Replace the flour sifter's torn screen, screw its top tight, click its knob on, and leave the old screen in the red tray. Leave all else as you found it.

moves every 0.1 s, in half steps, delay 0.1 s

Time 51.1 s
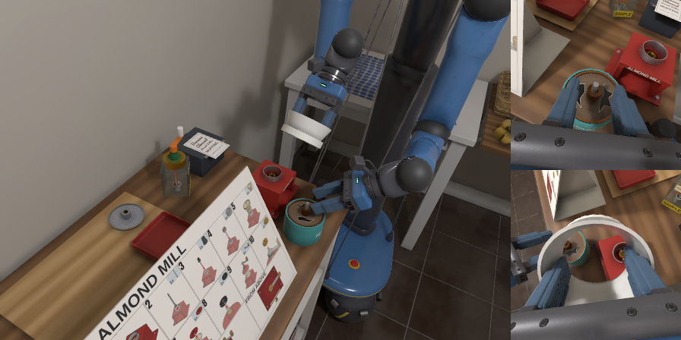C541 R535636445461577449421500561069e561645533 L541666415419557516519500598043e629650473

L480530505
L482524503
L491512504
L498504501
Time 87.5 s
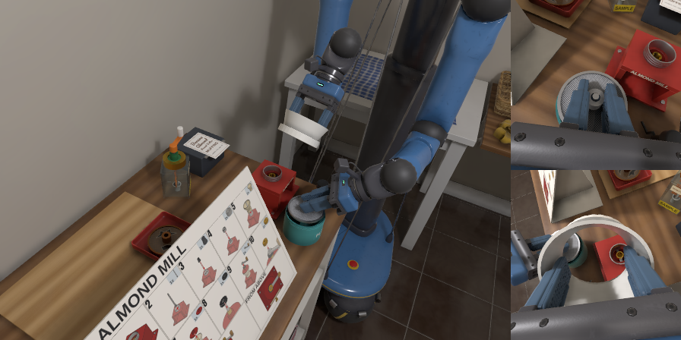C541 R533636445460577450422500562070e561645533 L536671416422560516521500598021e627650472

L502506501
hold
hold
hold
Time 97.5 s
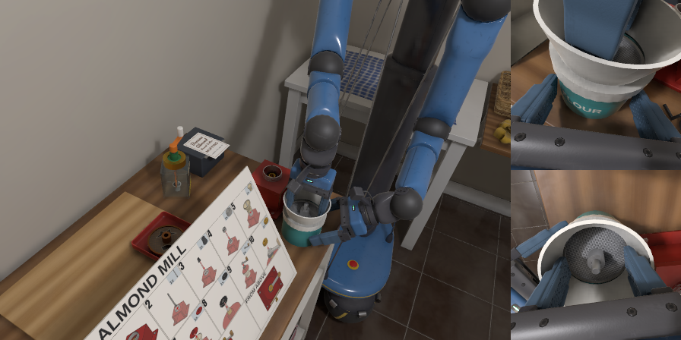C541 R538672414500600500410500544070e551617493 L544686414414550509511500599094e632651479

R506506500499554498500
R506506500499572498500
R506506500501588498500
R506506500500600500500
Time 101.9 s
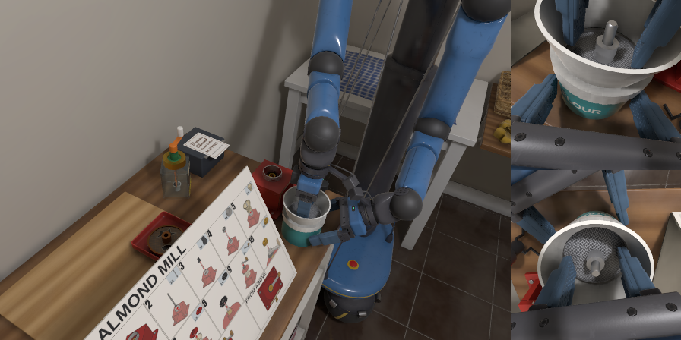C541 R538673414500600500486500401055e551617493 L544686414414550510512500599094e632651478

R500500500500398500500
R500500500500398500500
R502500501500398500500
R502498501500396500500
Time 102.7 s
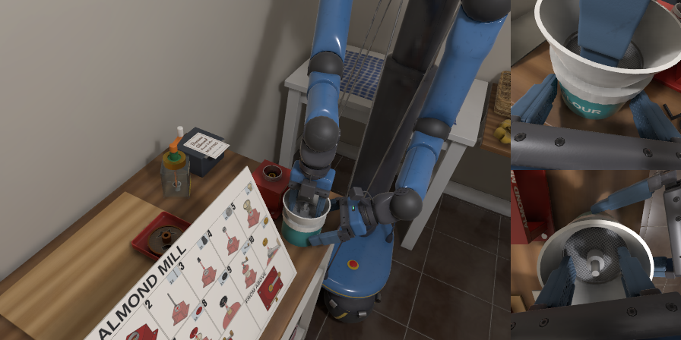C541 R538673414500600500599500487055e551617493 L544686414414550510512500599094e632651478

R500498500500398500500
R500500500500398500500
R500500500500402500500
R500500500500410500500
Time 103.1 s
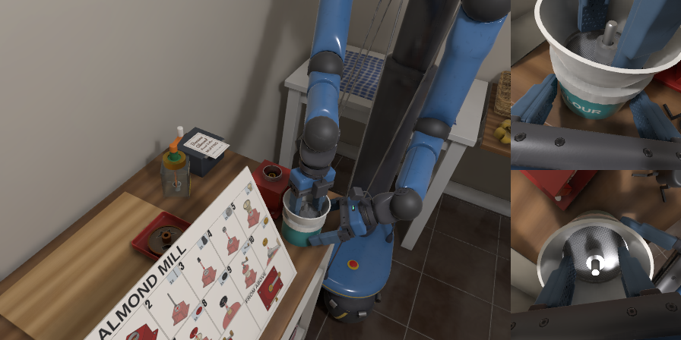C541 R538673414500600500580500560055e551617493 L544686414414550510512500599094e632651478

R500500500499430502500
R500498500499450502500
R502498501500474500500
R500500500
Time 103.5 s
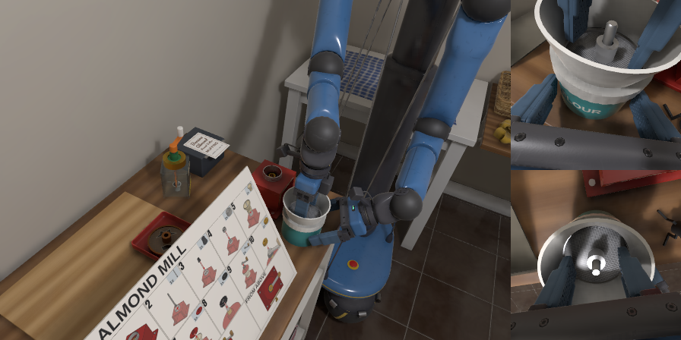C541 R538673414500600500543500590055e551617493 L544686414414550510512500599094e632651478

hold
R499500502500500500500
hold
R500500500500500500526
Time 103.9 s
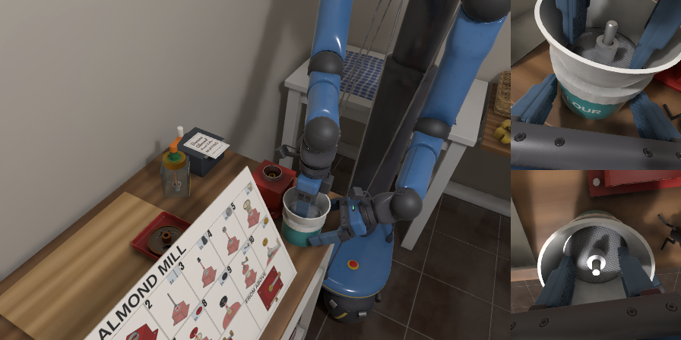C541 R538673414500600500541500591055e551617493 L544686414414550510512500599094e632651478

R500498500500504500500
R499498502500508500500
R499500502500510500500
R500500500500510500500
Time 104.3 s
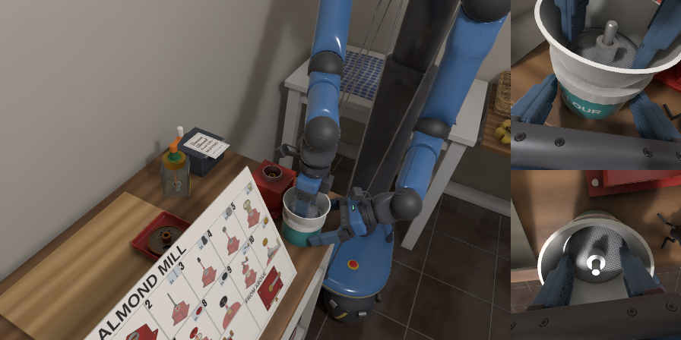C541 R538673415500600500545500589066e551617493 L544686414414550510512500599094e632651478

R502500501500510500500 L498500501
R504502501500514500500
R504502499500528500500 L496498501
R504504499500542500500
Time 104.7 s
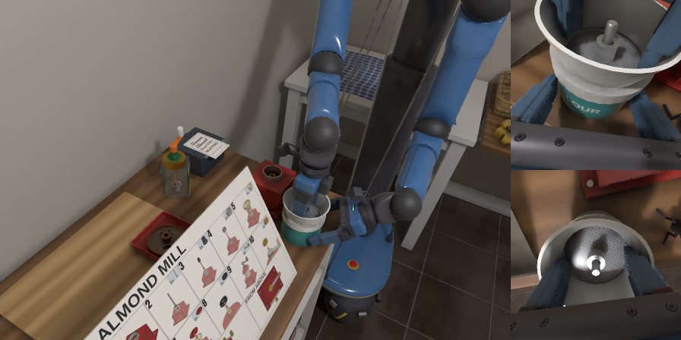C541 R538673415500600500554500584071e551617493 L544686414414550510512500599094e632651478

R504504499498562499500
R504506499498580499500
R504506499501592498500
R504506499501600498500
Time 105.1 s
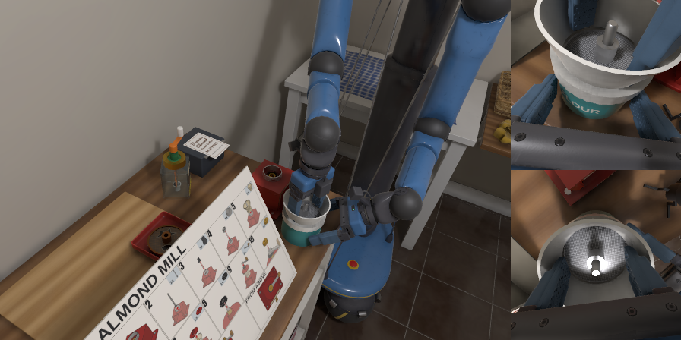C541 R538673415499600500589500546071e551617493 L544686414414550510512500599094e632651478

R506506500498602499500
R506504500498602499500
R506506500501602498500
R506506500501604498500
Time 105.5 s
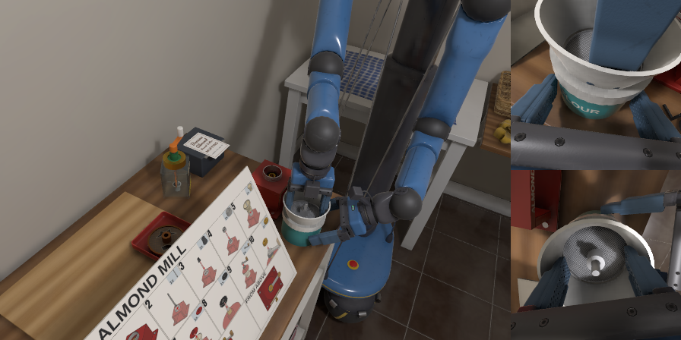C541 R538673415499600500595501470071e551617493 L544686414414550510512500599094e632651478

R506506500499604498500
R506506500498602499500
R506506500501602498500
R506506500499602498500
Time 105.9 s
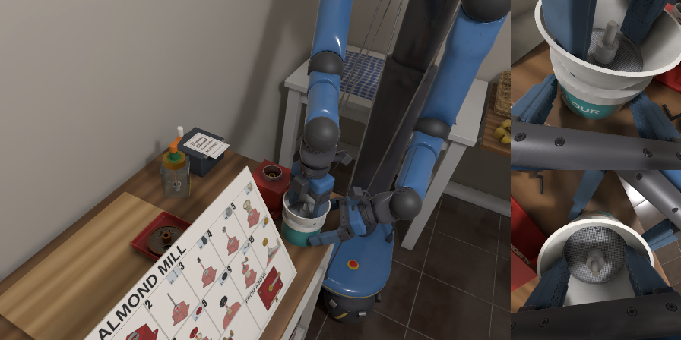C541 R538673415499600500546500411072e551617493 L544686414414550510512500599094e632651478

R508510500499598498500 L494500500
R509514498501592498500 L492500500
R513520497501582498500 L489500501
R515526498498572499500 L487500501
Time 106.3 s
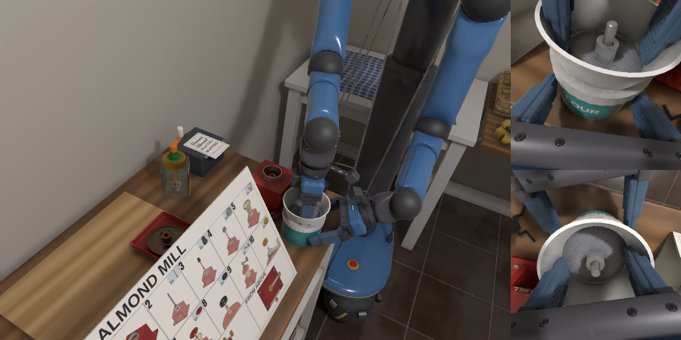C541 R538674415500600500475500403072e551616493 L544686414414550510511500599094e632650478

R517528499499562498500
R518530497501556498500 L485500502
R518530497501554498500
R518530497499554498500
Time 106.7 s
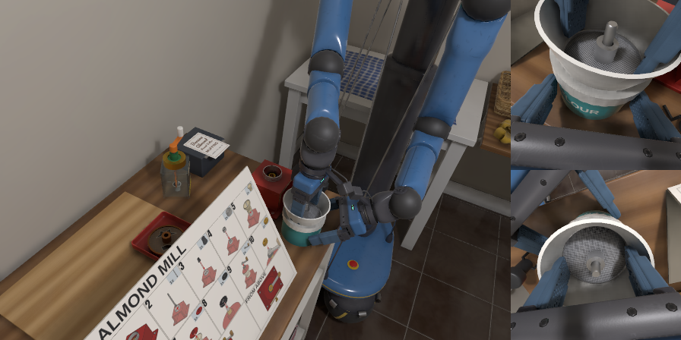C541 R538674415499600500434500425072e551616493 L543686414414551509511500599094e632650478

R516530496499550498500
R516530496499546498500
R516530496499544498500
R516530496499538498500
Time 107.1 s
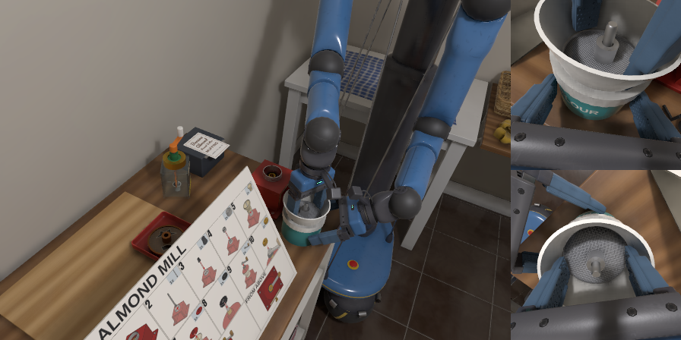C541 R538674415499600500412499453072e551617493 L543686414414551510511500599094e631651478

R516530494499530498500
R498502493500492500500 L497504495500496500500
hold
R497504495500500500500
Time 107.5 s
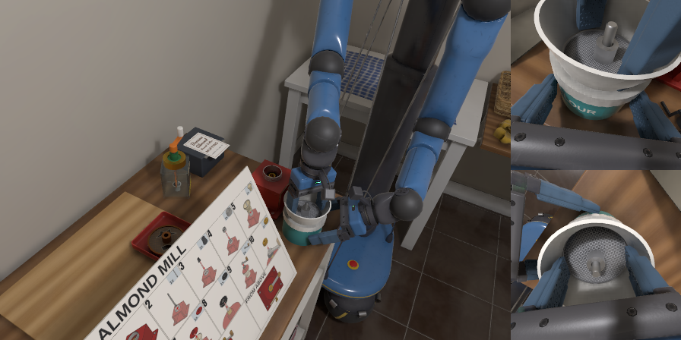C541 R538674415499600501411500455072e551617493 L544686414415551511513500599094e631651478

hold
hold
hold
hold
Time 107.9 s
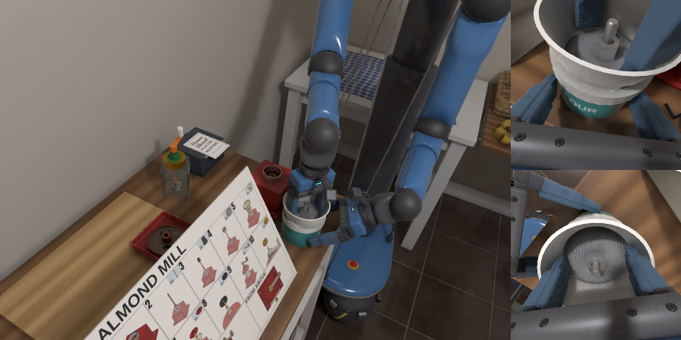C541 R538674415499600500410500456072e551617493 L544686414415551510512501599094e631651478

hold
hold
R501504502 L506498502502500501500
R503504503500502500500 L515494504501500502500
L535490502
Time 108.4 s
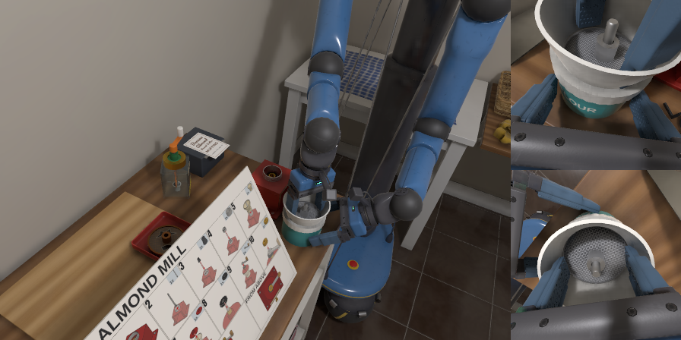C541 R538674415500600500410500457072e552617494 L545686414414550511512500599094e632651479

R501504502500500500490 L552486500500500500460
R501504502500500500490 L562480515501504498460
R501504502500500500490 L564476539500508494460
R501506502500500500490 L548468567499514489465
